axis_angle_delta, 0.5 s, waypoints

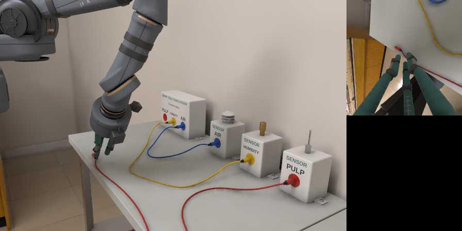R 384 48 56, 1 63 -77, 87 -39 -31, 22. Base. Camera 133 -790 403, 49 83 -27, 86 -51 1

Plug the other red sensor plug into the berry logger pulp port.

position: -0.1 0.7 -0.3; rotation: -0.08 0.99 0.09 0.4
base: 0.0 0.0 0.0
